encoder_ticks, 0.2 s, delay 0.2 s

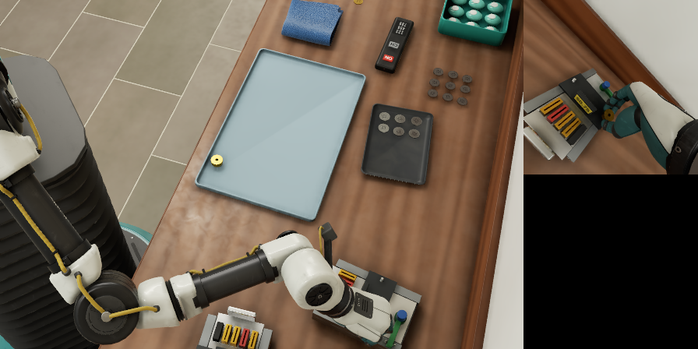R joints 8 51 82 30 -61 36, 456 -608 61, 0 0 -100, 80 -60 0, 17, tips 15 29 125, 24 60 126, 5 62 125, -10 43 56, -22 42 51. Torso joints 380. Base. Camera 105 -886 1192, 25 48 -84, 88 -47 0
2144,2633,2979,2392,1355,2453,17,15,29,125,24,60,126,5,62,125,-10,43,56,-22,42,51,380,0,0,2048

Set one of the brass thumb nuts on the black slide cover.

2181,2583,2967,2270,1277,2582,22,16,25,125,24,64,126,5,65,125,-10,43,55,-22,42,51,380,0,0,2048
